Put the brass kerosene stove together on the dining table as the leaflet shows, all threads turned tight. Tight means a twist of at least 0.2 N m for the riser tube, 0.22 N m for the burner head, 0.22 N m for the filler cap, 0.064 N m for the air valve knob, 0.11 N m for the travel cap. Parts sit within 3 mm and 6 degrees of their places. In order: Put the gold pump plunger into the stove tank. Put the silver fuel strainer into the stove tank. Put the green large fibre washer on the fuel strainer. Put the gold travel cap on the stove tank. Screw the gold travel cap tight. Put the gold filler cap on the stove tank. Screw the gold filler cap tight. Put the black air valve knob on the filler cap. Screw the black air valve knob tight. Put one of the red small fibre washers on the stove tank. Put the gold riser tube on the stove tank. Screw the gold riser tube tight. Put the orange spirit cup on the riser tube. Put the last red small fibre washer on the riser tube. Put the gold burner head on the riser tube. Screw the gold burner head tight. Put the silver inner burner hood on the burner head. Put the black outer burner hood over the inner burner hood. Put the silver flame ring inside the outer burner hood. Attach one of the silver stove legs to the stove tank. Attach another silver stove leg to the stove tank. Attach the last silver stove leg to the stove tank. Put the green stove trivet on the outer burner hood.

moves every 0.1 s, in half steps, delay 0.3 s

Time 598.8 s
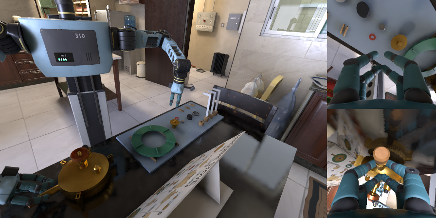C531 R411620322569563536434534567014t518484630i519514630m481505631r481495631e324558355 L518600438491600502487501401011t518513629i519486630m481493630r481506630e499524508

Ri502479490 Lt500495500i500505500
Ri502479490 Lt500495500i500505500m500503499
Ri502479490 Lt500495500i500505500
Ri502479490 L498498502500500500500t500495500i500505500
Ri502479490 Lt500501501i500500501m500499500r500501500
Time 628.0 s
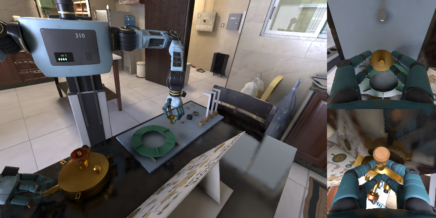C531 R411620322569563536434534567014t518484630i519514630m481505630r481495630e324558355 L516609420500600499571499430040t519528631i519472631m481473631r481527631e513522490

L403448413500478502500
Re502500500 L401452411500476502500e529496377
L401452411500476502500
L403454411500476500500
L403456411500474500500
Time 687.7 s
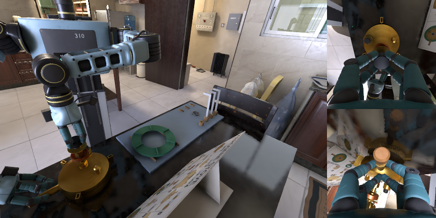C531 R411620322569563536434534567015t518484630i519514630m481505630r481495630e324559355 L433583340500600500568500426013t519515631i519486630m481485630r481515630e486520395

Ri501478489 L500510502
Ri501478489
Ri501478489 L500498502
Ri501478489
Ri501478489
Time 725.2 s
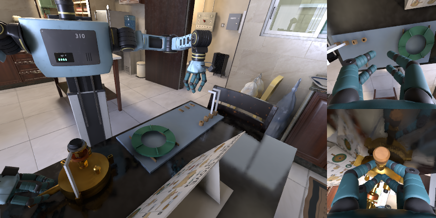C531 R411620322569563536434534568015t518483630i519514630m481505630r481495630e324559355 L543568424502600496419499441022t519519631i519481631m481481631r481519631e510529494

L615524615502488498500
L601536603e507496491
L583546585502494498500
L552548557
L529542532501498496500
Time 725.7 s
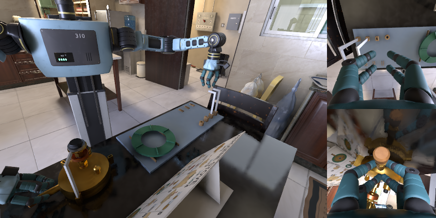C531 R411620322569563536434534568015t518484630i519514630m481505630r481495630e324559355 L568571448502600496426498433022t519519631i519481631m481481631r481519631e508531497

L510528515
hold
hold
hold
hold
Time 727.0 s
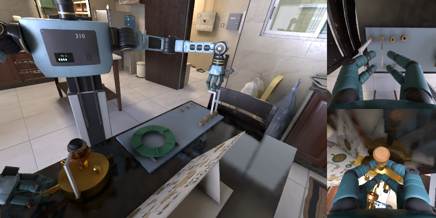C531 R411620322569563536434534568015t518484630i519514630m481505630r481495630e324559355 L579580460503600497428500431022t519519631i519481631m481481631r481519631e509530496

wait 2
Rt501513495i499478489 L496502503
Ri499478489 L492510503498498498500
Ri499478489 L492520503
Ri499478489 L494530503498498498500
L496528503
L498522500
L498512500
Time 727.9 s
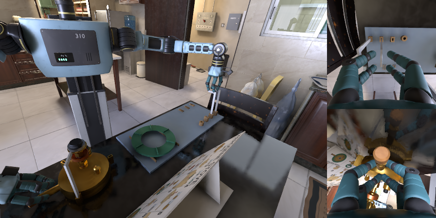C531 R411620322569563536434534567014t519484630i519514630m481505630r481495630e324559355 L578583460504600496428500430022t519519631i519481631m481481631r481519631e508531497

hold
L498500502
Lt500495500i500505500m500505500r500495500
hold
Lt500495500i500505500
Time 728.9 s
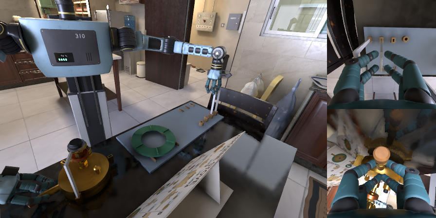C531 R411620322569563536434534567014t519484630i519514630m481505630r481495630e324559355 L578587460504600495428500430009t518512631i519487631m481487631r481513631e507531497

Lt500500499i500501500m500501500r500495500
Lt500496498i500506497m500505498r500495498
Lt500491495i500515492m500514493r500488493
Lt500485493i500522488m500522488r500481489
Lt500485493i500522488m500522488r500480489
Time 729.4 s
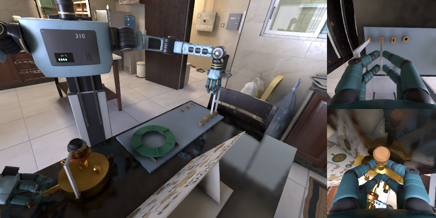C531 R411620322569563536434534567014t519484630i519514630m481505630r481495630e324559355 L578587460504600495428500430003t518509631i519490632m481490632r481508632e507531497

Lr500480489
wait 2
L496486501
L496470501
L492442499e498504500
L483420494500502500500
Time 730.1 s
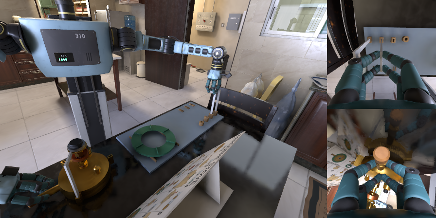C531 R411620322569563536434534567014t519484630i519514630m481505630r481495630e324559355 L578587460504600495428500430000t519507630i519492631m481492631r481507630e507531497

L454414476500508500500
L425422454502518500500
L400438437502528500500
L389450429502536500500
L385462425502542502500e488478518
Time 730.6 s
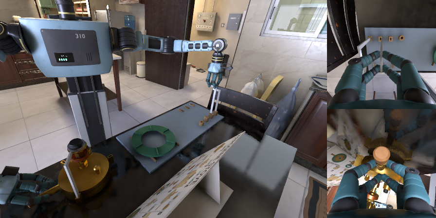C531 R411620322569563536434534567014t519484630i519514630m481505630r481495630e324559355 L576575458505600495427500431000t519507630i519492631m481492631r481507630e507532498

L382468424502546502500e495480509
L382474424502548502500e501474504
L385476425502550502500e507476495
L389480429503550504500
L391482430503550504500
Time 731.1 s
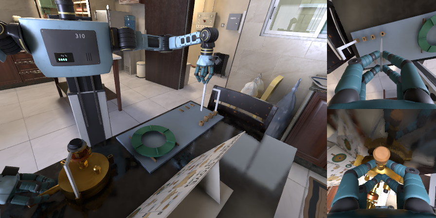C531 R411620322569563536434534567014t519484630i519514630m481505630r481495630e324559355 L554565444505600496412503452000t519507630i519492631m481492631r481507630e503530502

L396484432503550504500
L398486433502550502500
L402486435502550502500
L404486437500550502500
L405486439501550504500
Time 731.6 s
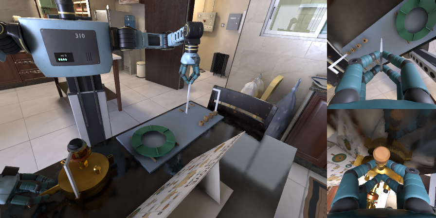C531 R411620322569563536434534567014t519484630i519514630m481505630r481495630e324559355 L531561428504600497401504486000t519507630i519492631m481492631r481507630e506526500

L405486441501550504500
L407488440502552502500
L407488440502552502500
L407488440500550502500
L407488440500550502500
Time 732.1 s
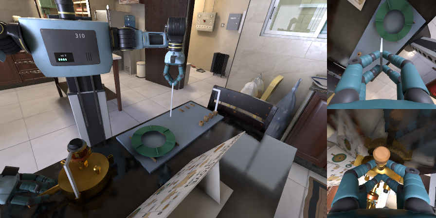C531 R411620322569563536434534567014t519484630i519514630m481505630r481495630e324559355 L512558414503600498402503522000t519507630i519492631m481492631r481507630e513522489

L409488440501550504500e520470400
Ri501478489 L409488440503550504500
Ri501478489 L409488440500550502500
Ri501478489 L409488440500550502500
Ri501478489 L407488440500550502500
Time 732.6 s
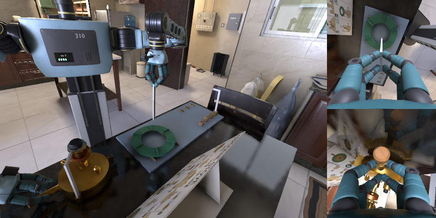C531 R411620322569563536434534567014t519484630i519514630m481505630r481495630e324559355 L493556401502600499417502556000t519507630i519492631m481492631r481507630e520518471

Rt499513495i502478489 L407488438500550502500
Ri502478489 L405490439500550502500
Ri502478489 L402492437501550504500e466474386
Ri502478489 L400492437501550504500e456474387
Ri502478489 L400492435501550504500t500487494i500522488m500521488r500480488
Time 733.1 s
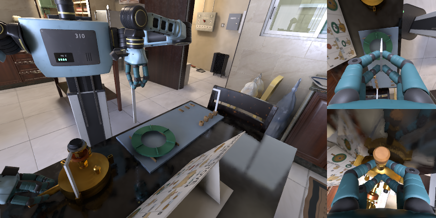C531 R411620322569563536434534567014t519484630i519514630m481505630r481495630e324559355 L474553388501600500442501581000t519507630i519492631m481492631r481507630e521511447

Ri502478489 L398494433498552502500
Ri502478489 L393496430498552502500
Ri502478489 L389500429499550504500
Ri502478489 L385504425499550504500
Ri501478489 L382512424499548504500e400500407
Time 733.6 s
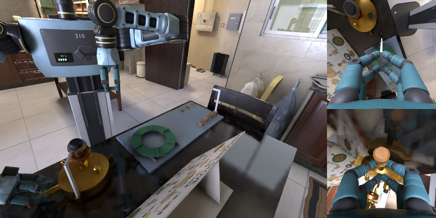C531 R411620322569563536434534567014t518484630i519514630m481505630r481495630e324559355 L454552374500600501475499597000t518507630i519492631m481492631r481507630e511506423

Ri501478489 L382520424498546502500
Ri501478489 L387538427498544502500
Ri501478489 L396554432496540503500
Ri501478489 L420574449497530505500
Ri501478489 L447584467496518503500
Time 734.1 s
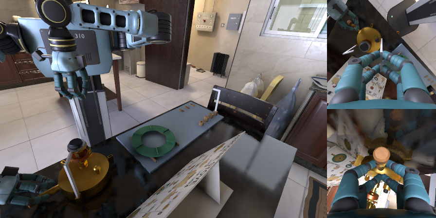C531 R411620322569563536434534567014t518484630i519514630m481505630r481495630e324559355 L431553357499600502511498599000t518507630i519492631m481492631r481507630e492505402

Ri501478489 L471574484
L487556496
L496532501
hold
hold
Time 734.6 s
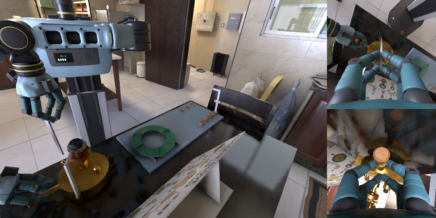C531 R411620322569563536434534567014t518484630i519514630m481505630r481495630e324559355 L415567347498600502530498595000t518507630i519492631m481492631r481507630e477512392

hold
hold
hold
hold
L503498504
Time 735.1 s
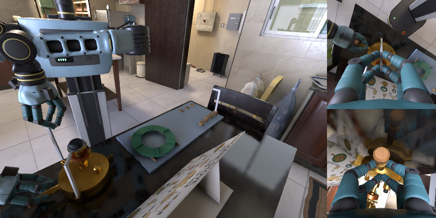C531 R411620322569563536434534567014t518484630i519514630m481505630r481495630e324559355 L414572346498600501530499595000t519507630i519492631m481492631r481507630e476514392

L505498503
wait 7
L502500502
L502502500
L504506497
L502508500
L502508502
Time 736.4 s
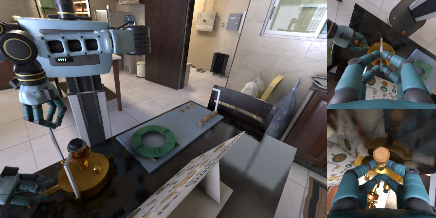C531 R411620322569563536434534567014t518484630i519514630m481505630r481495630e324559355 L415572346498600501530499595000t519507630i519492631m481492631r481507630e477514392

L500508502
L502508502
L500510502
L501512504
L501512506498502500500
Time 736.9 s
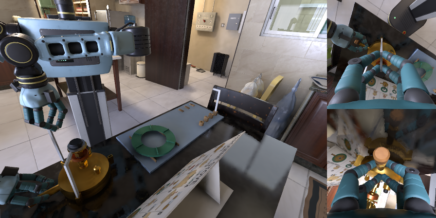C531 R411620322569563536434534567014t518484630i519514630m481505630r481495630e324559355 L415573346498600501530499595000t519507630i519492631m481492631r481507630e477515392

L501512506
L501512506498500500500
L501514506
L501514506
L501514504498500500500
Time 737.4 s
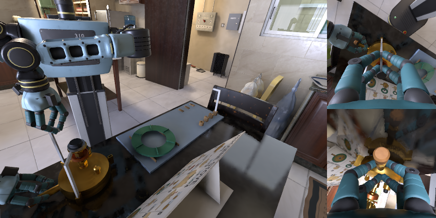C531 R411620322569563536434534567014t518484630i519514630m481505630r481495630e324559355 L415576346498600501531500595000t518507630i519492631m481492631r481507630e477517392

L501512504
L501512504
L501512504
L501514504
L500514502
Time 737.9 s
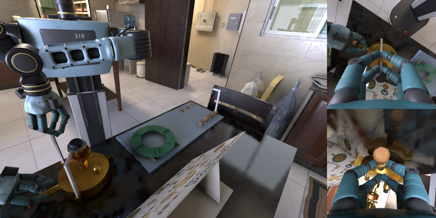C531 R411620322569563536434534567014t518484630i519514630m481505630r481495630e324559355 L415579346498600500531501595000t518507630i519492631m481492631r481507630e477518392

L500512502
L500512502
L503510504
hold
L501498504
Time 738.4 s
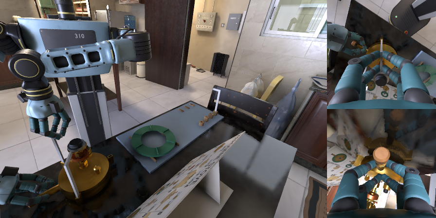C531 R411620322569563536434534567014t518484630i519514630m481505630r481495630e324559355 L415582346498600500531501595000t518507630i519492631m481492631r481507630e477519392

hold
L500498502
hold
hold
hold
Lt500488495i500521488r500481490
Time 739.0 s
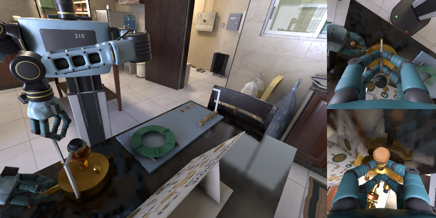C531 R411620322569563536434534567014t518484630i519514630m481505630r481495630e324559355 L415584346498600500531501595000t518507630i519492631m481492630r481507630e477520392

Lt500494498i500511495m500510495r500491496
Lt500501500i500499500m500499500r500501500
Lt500502500i500497500m500497500r500502500
Lt500504500i500496500m500496500r500504500
Lt500510500i500491500m500491500r500510500
Lt500510500m500491500
Lt500507500m500494500
Lt500502500
hold
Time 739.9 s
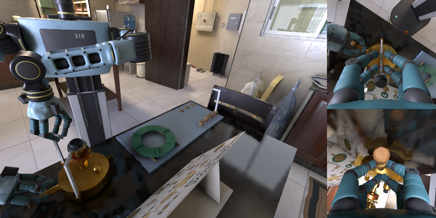C531 R411620322569563536434534567014t518484630i519514630m481505630r481495630e324559355 L415583346498600500531501595013t519515631i519485631m481485631r481514631e477520392

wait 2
L501486504
L505470505
L529452516500496500500
L557442530500492500500
L594446550500480500500
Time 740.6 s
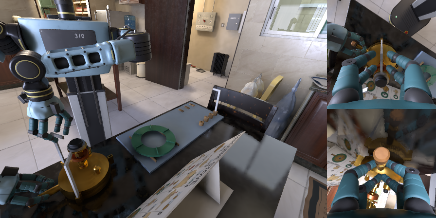C531 R411620322569563536434534567014t518484630i519514630m481505630r481495630e324559355 L415582346498600500531501595022t519519631i519481631m481481631r481519631e477520392

L622456566500468498500
L638468576502456498500
L645476581502450498500
L645482585504446499500
Rt501513495i499478489 L645486587504442499500
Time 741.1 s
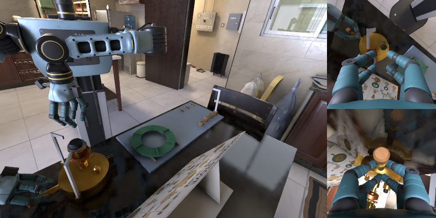C531 R411620322569563536434534567014t518484630i519514630m481505630r481495630e324559355 L431572354498600498518502598022t519519631i519481631m481481631r481519631e491514399

Ri499478489 L645490587504440499500e586500641
Ri499478489 L645492587502436498500e569504646
Ri499478489 L644494589502434498500e553510652
Ri499478489 L642496591502432498500e538518656
Ri499478489 L642498591502430498500e522520656
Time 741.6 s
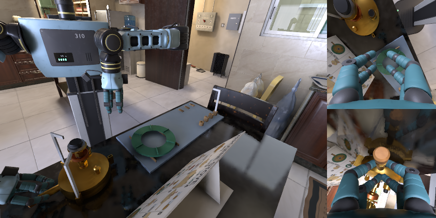C531 R411620322569563536434534567014t519484630i519514630m481505630r481495630e324559355 L462569371498600498478502598022t519519631i519481631m481481631r481519631e514514425

L640498592502428498500
L638498594502426498500
L639498596502426498500
L637498600502426498500
L637498600502426500500
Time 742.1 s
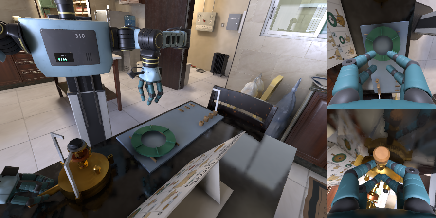C531 R411620322569563536434534567014t519484630i519514630m481505630r481495630e324559355 L492568390500600497434502575022t519519631i519481631m481481631r481519631e522517459

L635500602502426500500e457524599
L633500603500426498500e459524580
L632500605500426498500e459524570
L630500607500428498500
L630500609500430498500
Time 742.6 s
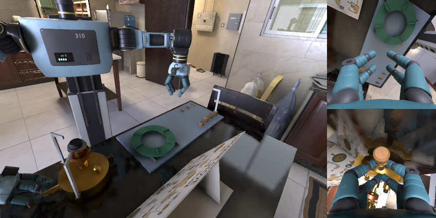C531 R411620322569563536434534567014t519484630i519514630m481505630r481495630e324559355 L520568410500600497405501531022t519519631i519481631m481481631r481519631e515522486

L628502609500432498500
L629502611500434498500e485504520
L627504612500438498500e495506507
L625506612500440498500e500502500
L625510614500444498500e509500489
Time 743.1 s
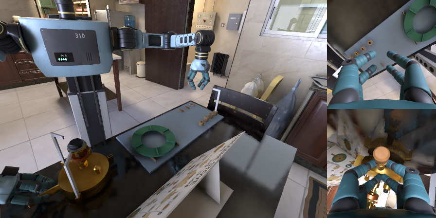C531 R411620322569563536434534567014t519484630i519514630m481505630r481495630e324559355 L548568432501600496402501480022t519519631i519481631m481481631r481519631e508526498

L623516614500448498500
L619524613500454498500
L603536603502464498500
L585546585501474496500
L554548557
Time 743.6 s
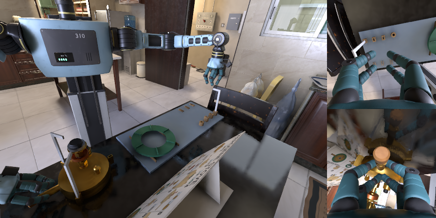C531 R411620322569563536434534567014t519484630i519514630m481505630r481495630e324559355 L575570455501600496418499442022t519519631i519481631m481481631r481519631e508526497

L529540532
L510526515
hold
hold
hold
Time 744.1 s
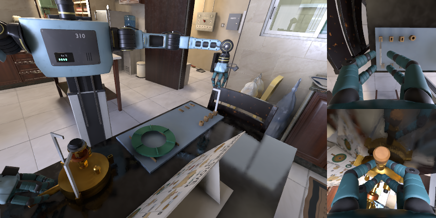C531 R411620322569563536434534567014t519484630i519514630m481505630r481495630e324559355 L589579469502600496427499431022t519519631i519481631m481481631r481519631e513524490

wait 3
L496498501
hold
L496498501
L496498501
hold
hold
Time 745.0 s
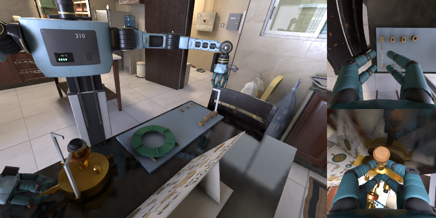C531 R411620322569563536434534567014t519484630i519514630m481505630r481495630e324559355 L589580469504600497427500431022t519519631i519481631m481481631r481519631e513524491

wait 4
L496504503500498500500
L494510503500498498500
L495520505
L495528505
L496528503498498498500
L496522501
L498512500
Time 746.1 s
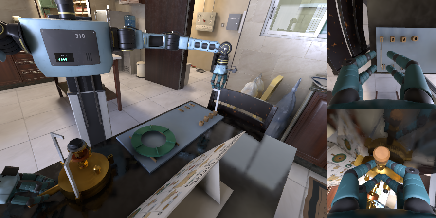C531 R411620322569563536434534567014t519484630i519514630m481505630r481495630e324559355 L588582469504600497428501431022t519519631i519481631m481481631r481519631e512524492

hold
hold
Lt500495500i500505500m500504500r500496500
hold
Lt500495500i500505500m500504500
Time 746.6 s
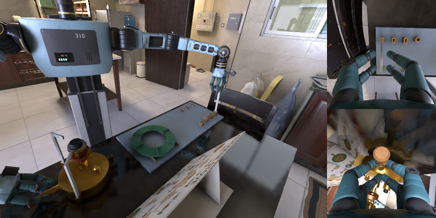C531 R411620322569563536434534567014t519484630i519514630m481505630r481495630e324559355 L588587469505600496429500430022t519519631i519481631m481481631r481519631e512525492

Lt500495500i500506500m500504500r500496500
Ri501478489 Lt500495500i500505500m500504500r500496500
Ri501478489 Lt500495500i500505500m500504500r500496500
Ri501478489 Lt500495500i500506500m500504500r500496500
Ri501478489 Lt500495500i500506500m500504500r500496500
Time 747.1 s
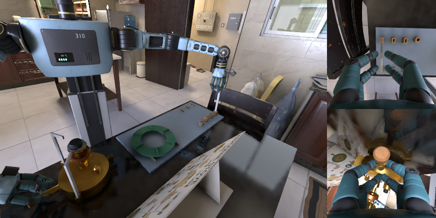C531 R411620322569563536434534567014t519484630i519514630m481505630r481495630e324559355 L588587469505600496429500430010t519513631i519486631m481486631r481515631e512525492

Ri502478489 Lt500500499i500501499m500504500r500496500
Rt499512496i502478489 Lt500500499i500500499m500499500r500496500
Ri502478489 Lm500499500r500498500
Ri502478489 Lt500492498i500512496m500508497r500494497
Ri502478489 Lt500487495i500520491m500518492r500486493
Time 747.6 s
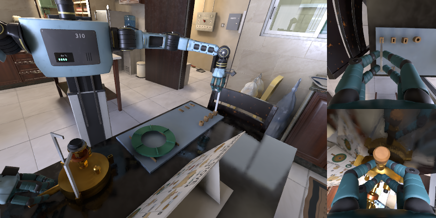C531 R411620322569563536434534567014t519484630i519514630m481505630r481495630e324559355 L588587469505600496429500430002t518509632i519490632m481490631r481510631e512525492

Ri502478489 Lt500484492i500525487m500524487r500480489
Ri502478489 Lm500522488
Ri502478489
Ri502478489
Ri502478489
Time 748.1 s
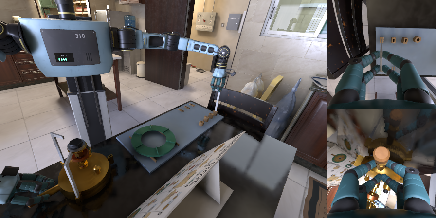C531 R411620322569563536434534568015t518484630i519514630m481505630r481495630e324559355 L588587469505600496429500430000t518507631i519492631m481492631r481508630e512525492

Ri502478489
Ri502478489
Ri502478489
Ri501478489 L496492503
Ri501478489 L496480503
Ri501478489 L494460503e497502505
Ri501478489 L492434501e499502504
Ri501478489 L474420487500498500500e492500515
Ri501478489 L446418463500492500500e480504529
Ri501478489 L419432441500486502500e475504536
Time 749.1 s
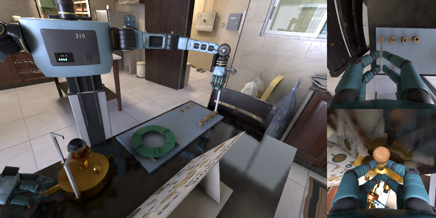C531 R411620322569563536434534568015t518484630i519514630m481505630r481495630e324559355 L588583469505600496429500430000t519507631i519492631m481492631r481508630e511525493

Ri501478489 L401446427500480502500e471512536
L394462420501474504500
L389472416501472504500
L389478414499468504500
L387482413499468504500e495506505
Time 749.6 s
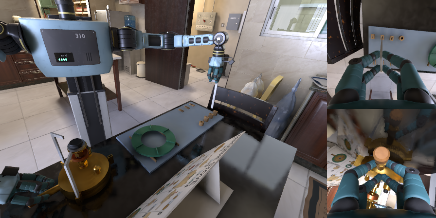C531 R411620322569563536434534568015t518484630i519514630m481505630r481495630e324559355 L575568459506600497435501424000t519507631i519492631m481492631r481508630e507526499

L387484413499466504500
L387486411499464504500
L389488411499462506500
L389490412499460506500e523496475
L389490412499460504500e529496464
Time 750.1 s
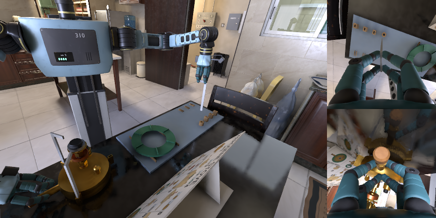C531 R411620322569563536434534568015t518484630i519514630m481505630r481495630e324558355 L552564441505600498454501411000t519507631i519492631m481492631r481508630e504527502

L387490413499460504500
L387490411499460504500
L387492411499460504500
L389492412499458504500
L389492412499458504500
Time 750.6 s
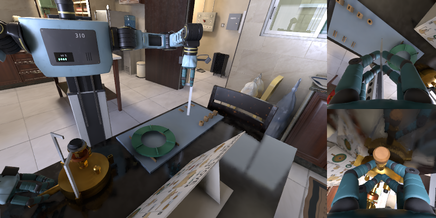C531 R411620322569563536434534567015t518484630i519514630m481505630r481495630e324559355 L530562422504600499481500402000t519507631i519492631m481492631r481508630e509526496

L387492413499458504500t500486493r500480488
L387494413499458504500
L387494413499460504500
L387494413499460504500
L387494411499462504500e505466362
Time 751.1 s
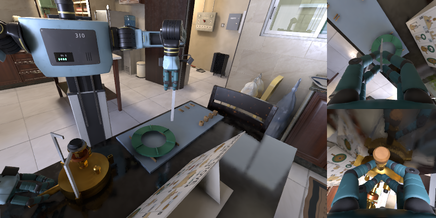C531 R411620322569563536434534567015t518484630i519514630m481505630r481495630e324559355 L507560403503600500511499401000t519507631i519492631m481492631r481507630e518520479

L387496413501462504500
L387496413500464502500
L387498413500464502500
L387500413498466502500
L387504413498468502500
